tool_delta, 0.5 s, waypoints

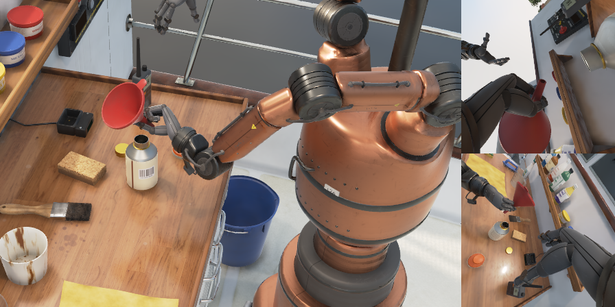R -62 1016 1609, 0 100 0, -82 0 -57, 81, tips 13 -10 103, 18 89 104, 3 90 105, -11 90 102. L -148 1152 1401, -99 9 7, -2 44 -90, 0, tips 13 -35 103, 14 -42 104, 5 -38 53, -8 -36 47. Camera 1391, 4 66 75, 100 -6 0

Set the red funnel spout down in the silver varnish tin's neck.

L520471509516452546501t504477489i504521488m500500500r500501500
